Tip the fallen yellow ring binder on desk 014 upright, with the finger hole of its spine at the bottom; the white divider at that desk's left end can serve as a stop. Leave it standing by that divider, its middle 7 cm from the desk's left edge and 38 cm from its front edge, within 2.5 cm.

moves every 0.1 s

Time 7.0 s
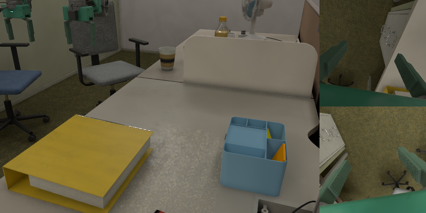C525 R349570576500600500406500535104e319539660 L421569550500600500593500464104e423541638

hold
B505500500
B519500500
B534500500
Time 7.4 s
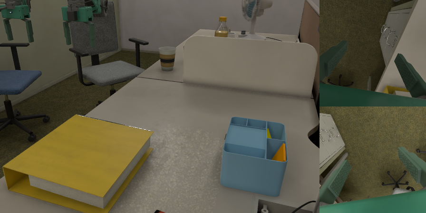C525 R348571573500600500406500535104e318539657 L420570547500600500593500464104e422541635

B544500500
B544500500
B533500501
B516500501
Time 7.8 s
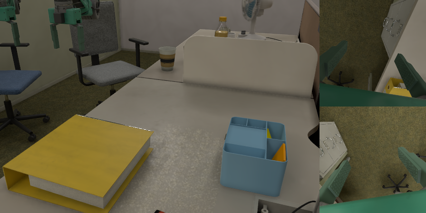C525 R342570556500600500406500535104e312539641 L414569530500600500593500465104e416541619

hold
hold
hold
hold
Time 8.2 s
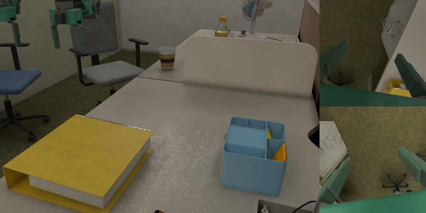C525 R342570557500600500406500535104e312539641 L414569531500600500593500465104e416541619

hold
hold
R497500499500501500500 L502501497500505498500
R494500497500502500500 L505502491501510495500
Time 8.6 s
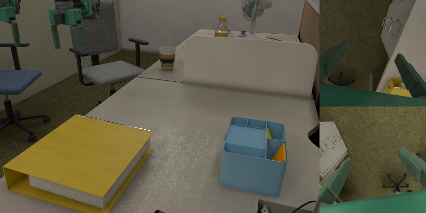C525 R341570557500600500407500536104e312539641 L415570530502600500592498460104e416542618

R488500495500503500500e499505498 L508503483501514493500e500500491
R484500495500504500500 L511504477501516492500
R480500494500506500500 L513505471502517492500
R477500493500507500500 L514506466502517492500
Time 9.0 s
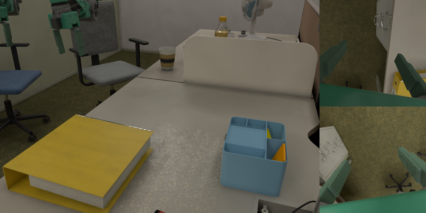C525 R334570555500600500409500543104e311540640 L420572520513599501579490440104e415542609

R475500493500507500500 L516507463501517492500
R475500494500506500500 L517508462501517491500
R475500495500506500500 L517508462501517491500e499509469
R475500495500507501500 L516507461501517492500
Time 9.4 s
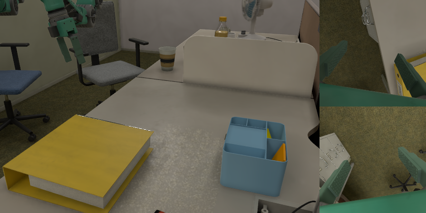C525 R324570552500600500414500551104e309540640 L426575504525597499561483422104e415547595

R475500496500507501500 L517508462500518492500
R475500497500507500500 L517508461500518492500
R476500497500507500500e496502498 L516508461501517491500e500506485
R476500498500506500500 L516508461501517491500
